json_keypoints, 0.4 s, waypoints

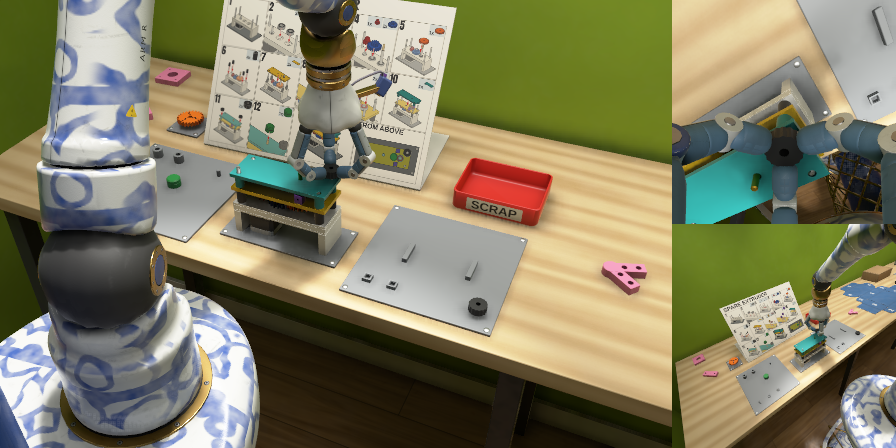R 470 -85 115, 1 0 -100, -93 -36 -1, 20, tips 0 -18 132, 16 9 132, -15 9 132. Base. Camera -343 -363 694, 75 25 -62, 31 -95 -1
{"arm": {"points": [468.2, -85.5, 235.5, 488.0, -78.1, 115.7, 451.1, -92.3, 115.3], "thumb": [0.0, -17.8, 131.8], "index": [15.7, 9.2, 131.9], "middle": [-14.7, 9.2, 132.1]}, "base": [0.0, 0.0, 0.000]}

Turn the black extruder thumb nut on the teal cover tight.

{"arm": {"points": [468.1, -84.6, 236.2, 482.2, -83.5, 116.4, 457.5, -84.8, 116.1], "thumb": [0.0, -10.9, 127.8], "index": [5.0, 2.3, 124.6], "middle": [-4.7, 0.2, 123.1]}, "base": [0.2, 0.0, 0.000]}
